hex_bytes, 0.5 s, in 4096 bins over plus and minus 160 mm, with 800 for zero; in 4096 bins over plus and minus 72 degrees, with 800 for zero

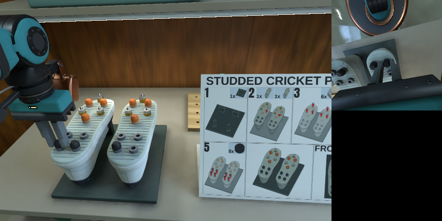R -261 315 366, 0 100 1, -100 0 9, 19. Base. Camera 478, -3 55 83, 100 5 0

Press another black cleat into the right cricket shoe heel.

80C803866800800800EB7800800800
